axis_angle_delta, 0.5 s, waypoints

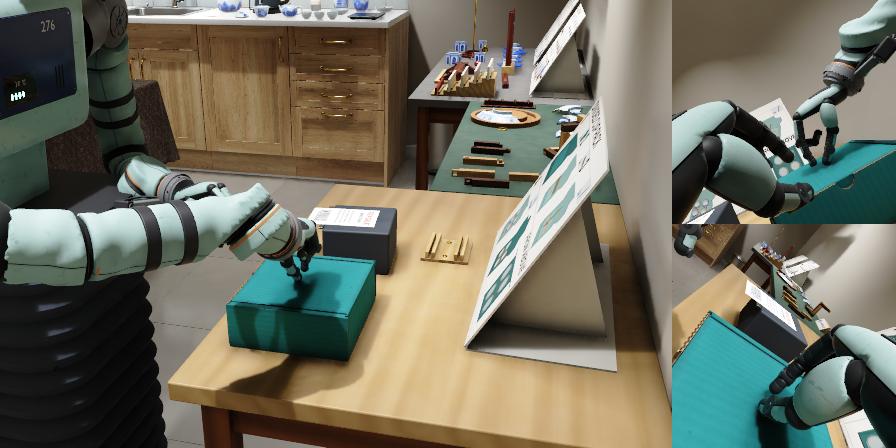R 484 -21 82, -1 35 -94, 24 91 34, 1, tips 14 30 105, 14 49 105, 5 37 63. L 353 23 108, 64 -45 -62, -70 0 -72, 13, tips 13 -21 104, 13 -58 105, 6 -37 62. Base. Camera 781 -904 521, -25 89 -37, 96 26 -1

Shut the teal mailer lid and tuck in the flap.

right position: -0.1 -0.1 0.4; rotation: 0.66 0.17 -0.73 0.1; gripper: 0.2; thumb: -0.1 -0.2 0.0; index: 0.0 0.0 0.0; middle: 0.0 0.0 -0.1
left position: 0.0 0.0 0.1; rotation: -0.25 -0.62 0.74 0.2; gripper: 1.3; thumb: 0.0 0.0 0.0; index: 0.0 0.0 0.0; middle: 0.0 0.0 0.0
base: 0.0 0.0 0.0
